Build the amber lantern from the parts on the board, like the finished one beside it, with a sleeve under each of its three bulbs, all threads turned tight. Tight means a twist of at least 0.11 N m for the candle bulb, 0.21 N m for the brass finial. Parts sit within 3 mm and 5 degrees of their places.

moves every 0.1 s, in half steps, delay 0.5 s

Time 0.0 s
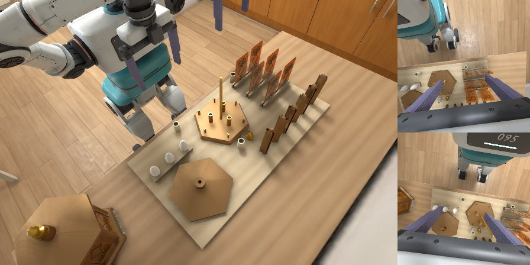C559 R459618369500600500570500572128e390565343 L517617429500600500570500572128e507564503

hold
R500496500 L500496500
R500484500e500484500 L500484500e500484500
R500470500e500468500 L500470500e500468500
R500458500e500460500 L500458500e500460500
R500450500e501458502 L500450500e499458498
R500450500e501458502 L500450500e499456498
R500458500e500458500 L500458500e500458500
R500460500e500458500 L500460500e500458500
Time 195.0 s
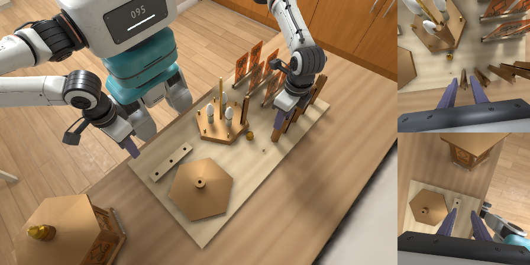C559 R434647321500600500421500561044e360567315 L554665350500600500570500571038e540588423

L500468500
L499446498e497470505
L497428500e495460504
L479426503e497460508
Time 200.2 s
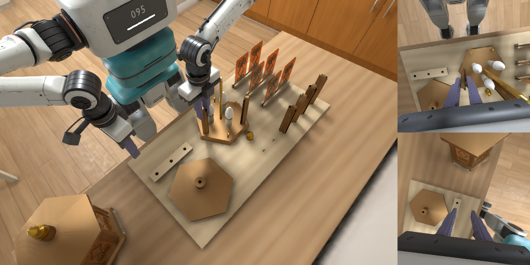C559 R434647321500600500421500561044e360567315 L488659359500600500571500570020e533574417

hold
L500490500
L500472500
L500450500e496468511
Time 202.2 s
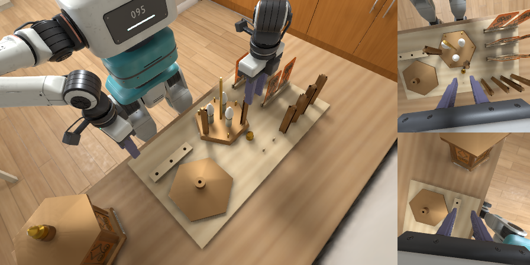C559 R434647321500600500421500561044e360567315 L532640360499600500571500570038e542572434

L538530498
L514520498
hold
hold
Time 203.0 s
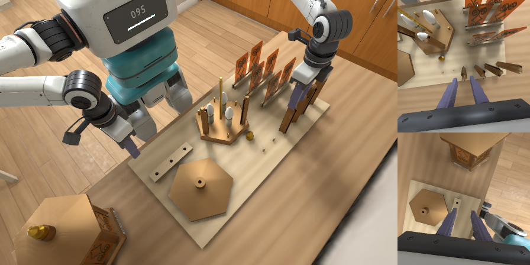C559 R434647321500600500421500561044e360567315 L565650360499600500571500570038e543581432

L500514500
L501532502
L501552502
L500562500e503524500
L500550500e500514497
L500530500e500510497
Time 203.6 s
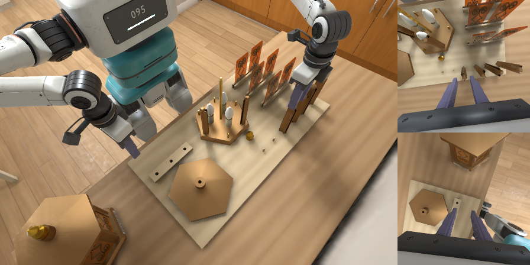C559 R434647321500600500421500561044e360567315 L565650360500600500571500570038e544581432

L500514500
hold
hold
hold
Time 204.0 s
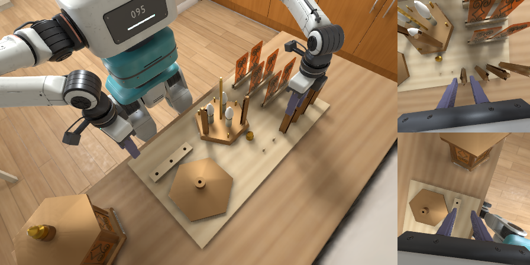C559 R434647321500600500421500561044e360567315 L565661361500600500571500570038e544585432

L500498500500500500472
hold
L500500500
hold
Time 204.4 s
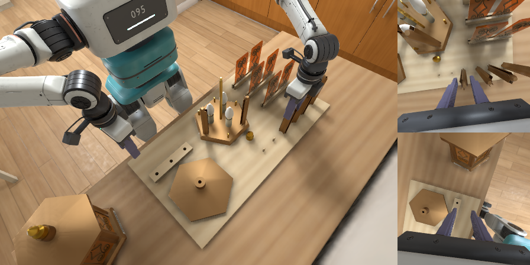C559 R434647321500600500421500561044e360567315 L565665361500600500571500570038e544587432

hold
hold
hold
hold
L500490500
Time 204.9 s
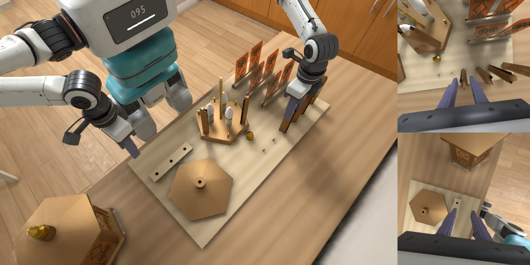C559 R434647321500600500421500561044e360567315 L565665361500600500571500570025e544587432

L500472500
L500448500
L497428500
L482424497500518500500
L455438494500550500500
L432454493500576500500e495472504
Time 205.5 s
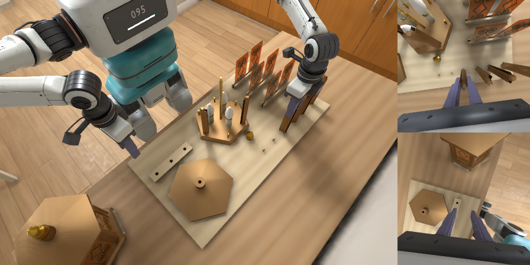C559 R434647321500600500421500561044e360567315 L565663361500600500571500570020e544586432

L420468490500590500500e494476500
L411478490501594502500e495488497
L410486488501596502500e492492488
L411492490500598500500e492494488
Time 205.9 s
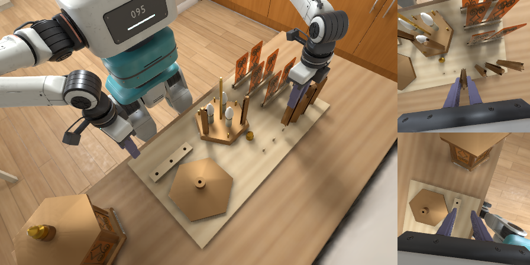C559 R434647321500600500421500561044e360567315 L562649360500600500579500562020e544581433

L411496490498598501500e492498485
L411500490500598503500e490502479
L410506488501598502500e486506472
L419516489500590500500e486510472
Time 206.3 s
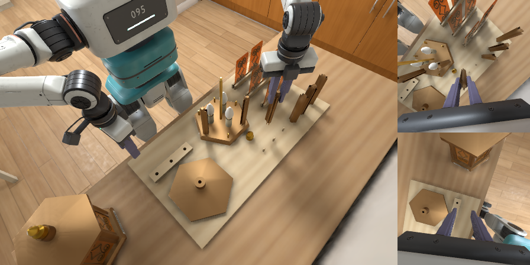C559 R434647321500600500421500561044e360567315 L544642358500600500600500497020e543576433

L428528491500578500500e488514474
L451532495500554500500
L477528498498526501500
L494520500500508503500
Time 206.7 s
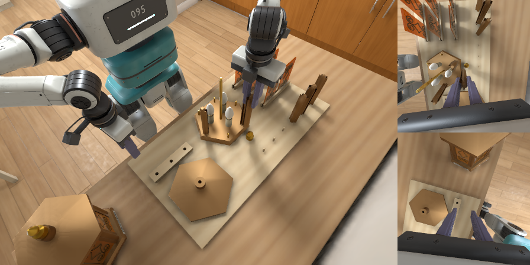C559 R434647321500600500421500561044e360567315 L524642355500600500570500429020e541575429

L500508500
hold
hold
hold
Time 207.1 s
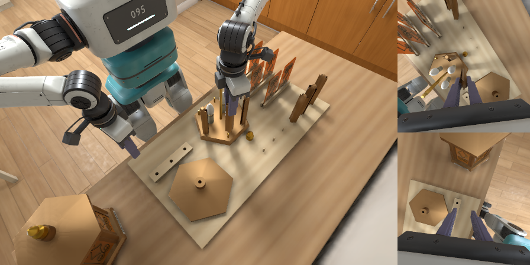C559 R434647321500600500421500561044e360567315 L510648353500600500527500404020e538578423

hold
L500502500
L502506499499500498500
L500508500
L500510500
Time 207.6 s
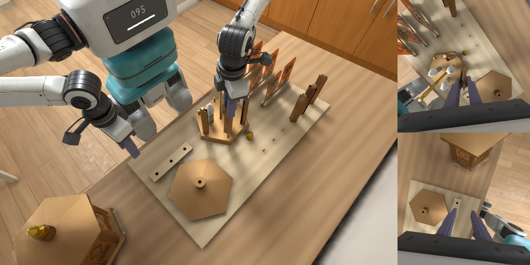C559 R434647321500600500421500561044e360567315 L510649353499600500525500403020e538580423

L500510500
L500510500
L500510500
L500510500
L502508499
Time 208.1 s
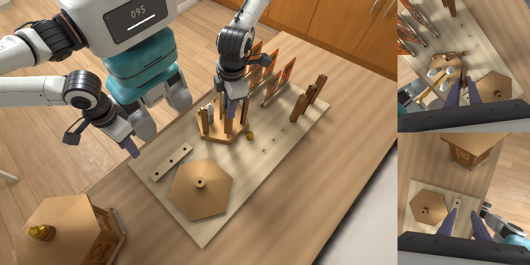C559 R434647321500600500421500561044e360567315 L510651353500600500525500403020e538580423

L500508500
L500510500
L500510500
L500510500
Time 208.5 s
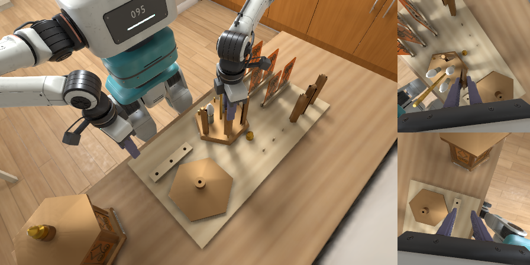C559 R434647321500600500421500561044e360567315 L510653353500600500525500403020e539581423

L500510500
L500508500
L500508500
L500510500
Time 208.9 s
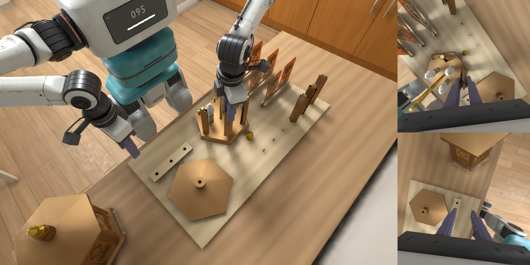C559 R434647321500600500421500561044e360567315 L510656353500600500525500403020e539583423

L500510500
L500506500
hold
L500502500
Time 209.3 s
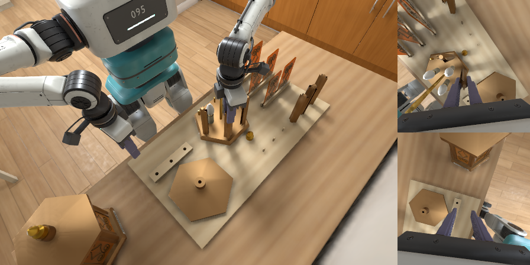C559 R434647321500600500421500561044e360567315 L510658353500600500525500403020e539584423

hold
hold
L500504500500500500518
hold
hold
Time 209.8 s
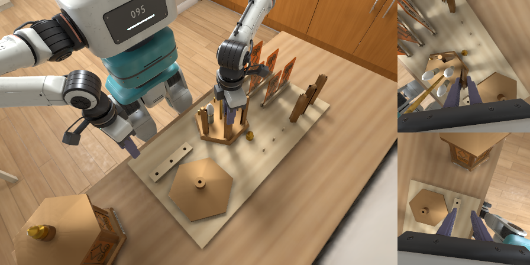C559 R434647321500600500421500561044e360567315 L510659353500600500525500403020e539585423

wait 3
L500490500
L500472500
L503452500500498500500e497472503
L508440501500492500500e497464505
L531442508500474500500
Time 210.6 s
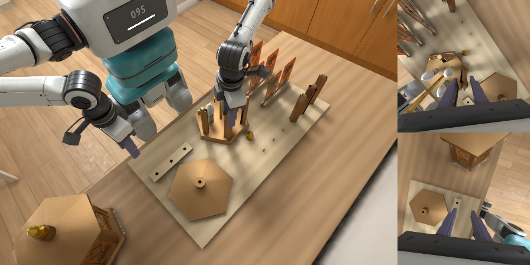C559 R434647321500600500421500561044e360567315 L510660353500600500525500403038e539585422

L561456516500446500500
L586470523500424500500
L596480525501414502500e520490544
L599488528501410502500e517490541
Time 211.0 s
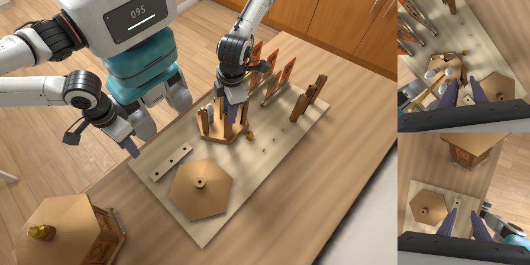C559 R434647321500600500421500561044e360567315 L510654353500600500526500403038e539582423

L600494527500408500500e514492538
L600498527502410499500
L600500527502410499500
L600506527502410499500
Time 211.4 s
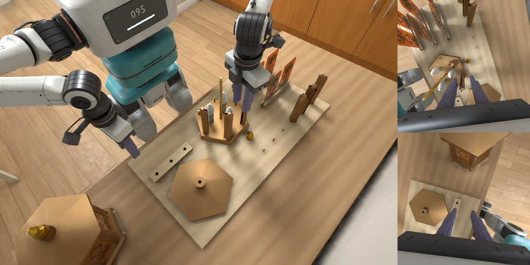C559 R434647321500600500421500561044e360567315 L523644357500600499560499420038e541577430

L600512527499410498500
L595518526499414498500e507506508
L588526524502422499500
L566528514502440499500
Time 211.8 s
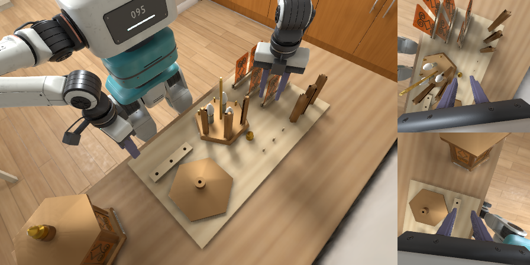C559 R434647321500600500421500561044e360567315 L545642363499600500597501477038e545576438

L536530508499466498500
L517520504499486498500
hold
hold
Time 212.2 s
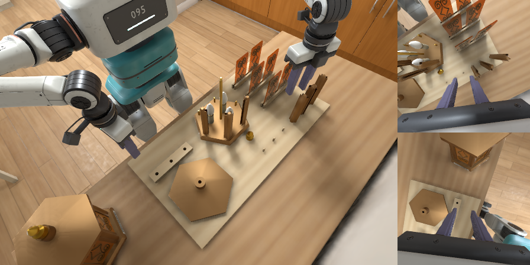C559 R434647321500600500421500561044e360567315 L567644369499600500589501545038e547578442

hold
hold
hold
L500516500500498500500
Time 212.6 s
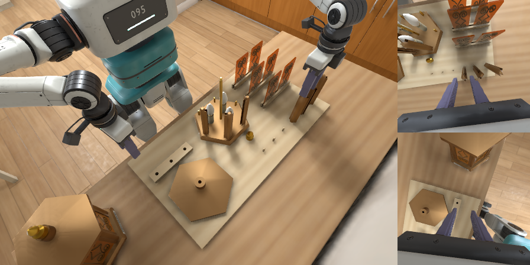C559 R434647321500600500421500561044e360567315 L577650372499600500571501570038e547581441

L500534500500496500500
L498552501
L498560501
L500550500
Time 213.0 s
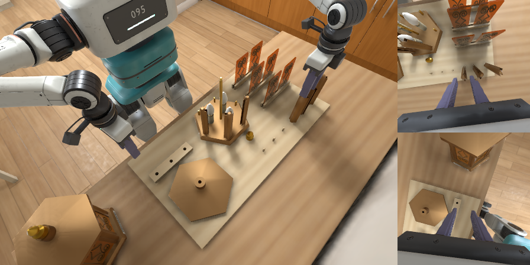C559 R434647321500600500421500561044e360567315 L577650372500600500571500570038e547581441

L502530499e499504496
L500514500e499496498
Le500498503
hold
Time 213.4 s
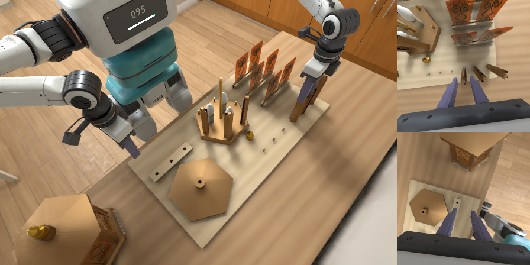C559 R434647321500600500421500561044e360567315 L576659372500600500570500571038e547584441

hold
L500500500500500500472
hold
hold
